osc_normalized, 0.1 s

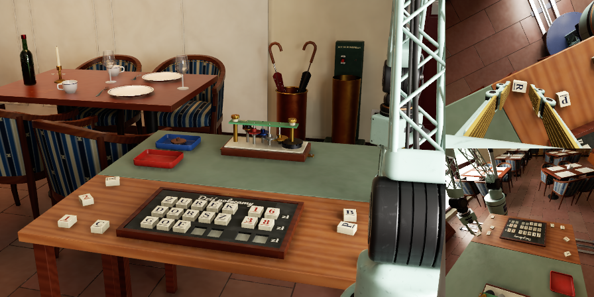R 64 -589 57, 0 0 -100, 55 83 0, 56. Base. Camera 79 854 690, 29 -90 -33, -95 -30 -2

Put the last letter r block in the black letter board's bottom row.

[0.001, -0.004, -0.025, 0.000, 0.000, 0.000, 0.36, 0.000, 0.000, 0.000]
